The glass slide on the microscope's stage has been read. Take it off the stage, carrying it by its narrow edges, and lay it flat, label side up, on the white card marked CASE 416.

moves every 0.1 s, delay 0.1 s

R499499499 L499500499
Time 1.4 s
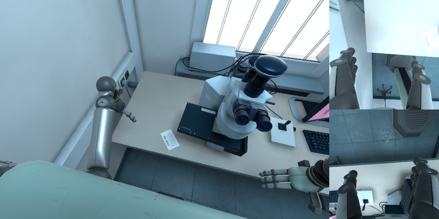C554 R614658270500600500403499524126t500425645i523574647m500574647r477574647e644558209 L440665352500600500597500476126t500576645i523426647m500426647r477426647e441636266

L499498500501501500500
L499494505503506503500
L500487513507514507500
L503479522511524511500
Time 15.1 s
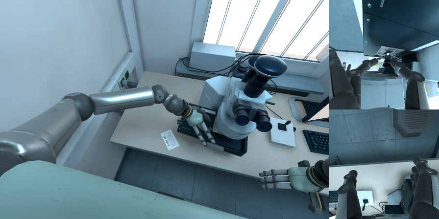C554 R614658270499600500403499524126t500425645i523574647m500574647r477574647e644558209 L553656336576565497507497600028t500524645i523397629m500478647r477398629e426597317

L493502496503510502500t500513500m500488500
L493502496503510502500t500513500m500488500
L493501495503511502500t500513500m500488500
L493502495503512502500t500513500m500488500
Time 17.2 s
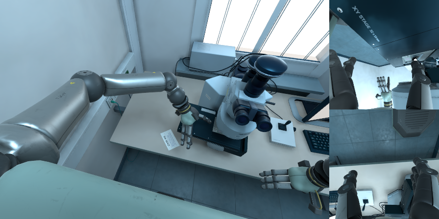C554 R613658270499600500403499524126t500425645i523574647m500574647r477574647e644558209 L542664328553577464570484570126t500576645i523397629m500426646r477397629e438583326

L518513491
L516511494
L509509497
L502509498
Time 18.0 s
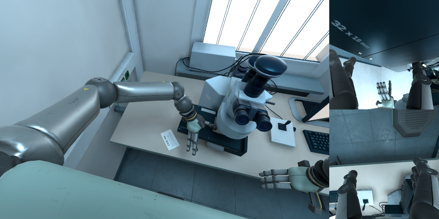C554 R614658270500600500403499524126t500425645i523574647m500574647r477574647e644558209 L550672324554576464571482569126t500578644i523397629m500426646r477397629e446588325

Lt500496501
L497505499t500496502
L497507499
L500507497498497502500t500495502
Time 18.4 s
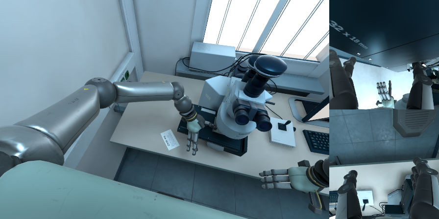C554 R614658270499600500403499524126t500425645i523574647m500574647r477574647e644558209 L550672324554576464570482569126t500578644i523397629m500426646r477397629e446588324

L504507496498494503500t500494503
L508507495498493503500
L509507494497493503500t500493503
L508506493497492504500
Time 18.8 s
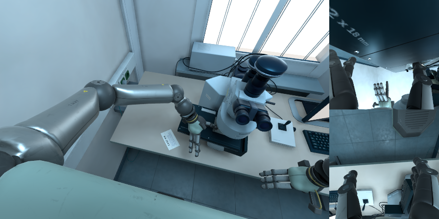C554 R614658270500600500403499524126t500425645i523574647m500574647r477574647e644558210 L553672324557576469565480573126t500579644i523397629m500426646r477397629e445590324

L506506493497492504500t500491504
L503506493497494503500
L498506495497496503500
L495506496496496503500t500490504
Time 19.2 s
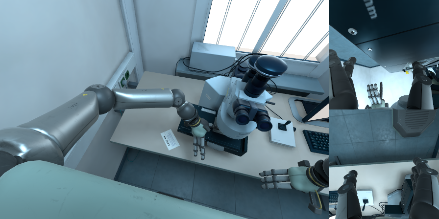C554 R614658270499600500403499524126t500425645i523574647m500574647r477574647e644558210 L557672322561576476557480580126t500578644i523397629m500426646r477397629e444593322

L494506497496495503500
L492506498497495503500
L491506499497495503500t500489504
L492506500497495503500t500489504
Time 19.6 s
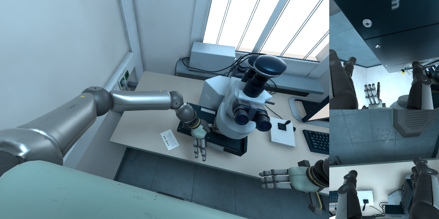C554 R613658270499600500403499524126t500425645i523574647m500574647r477574647e643558210 L556672321562576479552481583126t500578644i523397629m500426646r477397629e441595321

L493506500497495503500t500489504
L493506500t500490504
L493504500
L494499500t500491504
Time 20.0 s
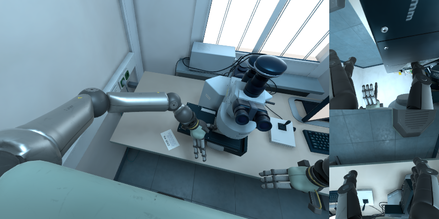C554 R613658271499600500403499524126t500425645i523574647m500574647r477574647e644558210 L555672322563576482548481586126t500575645i523397629m500426646r477397629e438595321

L496494499
L498489498t500493503
L498486499498499501500t500498500m500502500
L498486504497495499500t500500497m500506500
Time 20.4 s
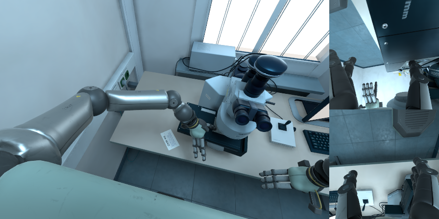C554 R613658270499600500403499524126t500425645i523574647m500574647r477574647e643558209 L554670321562576481547483586126t500570647i523397629m500426646r477397629e438594321

L498489508496492497500t500499497m500509500
L497490510496490496500t500495497m500510500
L497490511495490496500t500492499m500511500
L498490512495490496500t500492499m500511500
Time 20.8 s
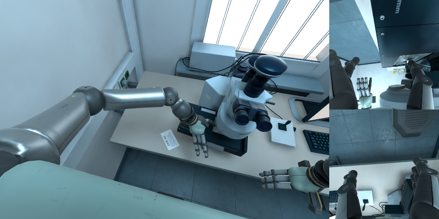C554 R613658270499600500403499524126t500425645i523574647m500574647r477574647e643558209 L554665324565574483540486591116t500567646i523397629m500433647r477397629e434594321

L498491512496490497500t500493500m500511500
L498490511496490497500t500494500m500511500
L498490511496490496500t500494500m500512500
L498490511496490496500t500493499m500512500
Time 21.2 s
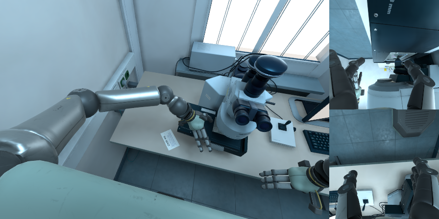C554 R614658270499600500403499524126t500425645i523574647m500574647r477574647e644558209 L553660330571569489523492597092t500558645i523397629m500448647r477397629e430595319

L498491510496490496500t500492499m500512500
L498492509497491496500t500492500m500512500
L498494506498494497500t500492500m500512500
L499496503499497499500t500491500m500512500
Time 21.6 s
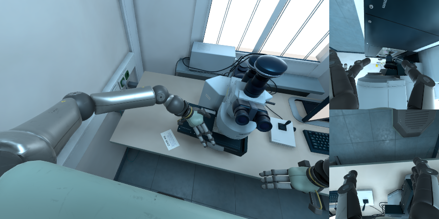C554 R614658270499600500403499524126t500425645i523574647m500574647r477574647e644558209 L553657335576565496509496600074t500551645i523397629m500460647r477397629e426597317

L499498501t500491500m500512500
Lt500491500m500512500
Lt500490500m500511500
Lt500489500m500505500
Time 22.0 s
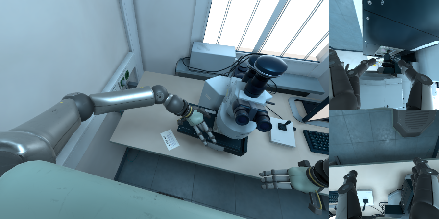C554 R614658270499600500403499524126t500425645i523574647m500574647r477574647e644558209 L553656336577564498505497600048t500542645i523397629m500475647r477397629e426598317

Lt500488500m500504500
Lt500488500
Lt500488500
Lt500498499m500503499
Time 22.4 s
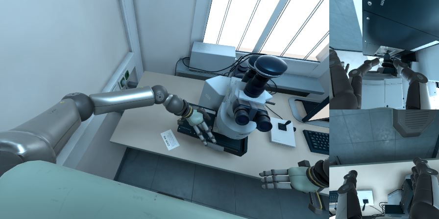C554 R614658270499600500403499524126t500425645i523574647m500574647r477574647e644558209 L553656336577564498505497600030t500530645i523397629m500482647r477397629e426598317

Lt500493498i500502501m500513496r500502501
L500500499t500498500i500500499m500501500r500500499
L505507499t500496500i500499499m500497501r500499499
L511514498500501500500t500497501
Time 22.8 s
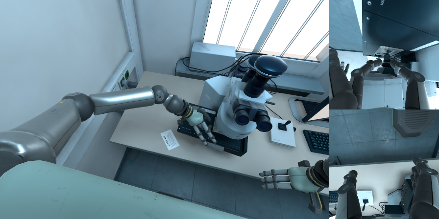C554 R614658270499600500403499524126t500425645i523574647m500574647r477574647e644558209 L553656336577564498505497600016t500523644i523399631m500489645r477399631e426598317

L518517498t500497499i500499500m500503499r500500501
L522518499500501500500t500492497i500506505m500514494r500506505
L521513498t500498500i500501501m500499500r500501500
L517508498i500499499r500499499
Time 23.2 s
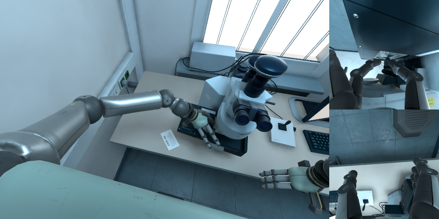C554 R614658270499600500403499524126t500425645i523574647m500574647r477574647e644558209 L561663336577564496507498600013t500519644i523398629m500488645r477398630e435601317

L514506498i500496496r500498498
L511507498i500496497r500497498
L507507499i500497497r500496496
L502506500r500496496
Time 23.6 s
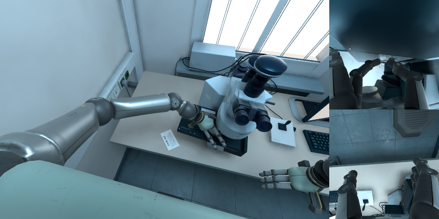C554 R613658270499600500403499524126t500425645i523574647m500574647r477574647e643558209 L567667335577564496507498600017t500519644i523400631m500484646r477402633e442602316

L499505499i500499499r500497497
Lm500498501r500498498
Lt500501501
hold
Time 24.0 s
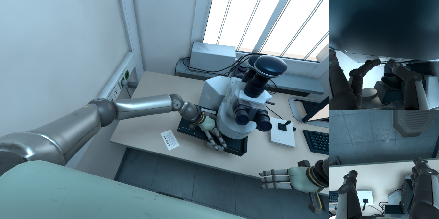C554 R614658270499600500403499524126t500425645i523574647m500574647r477574647e644558209 L569668336577564497507497600016t500518645i523397629m500484646r477398629e444603316

hold
L498505500m500497502
hold
Lt500502501
Lm500497502
Lm500496502
Lt500503501
Lt500499501m500500501
Lt500496500m500504500
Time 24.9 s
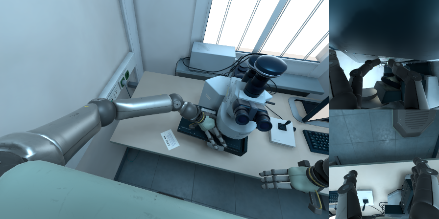C554 R614658270499600500403499524126t500425645i523574647m500574647r477574647e644558210 L569668336577564496507497600016t500518645i523398629m500484646r477397629e444603316

Lt500495500
Lt500495500m500505500
Lt500495500m500502500
Lt500494500m500500499
Lm500500499
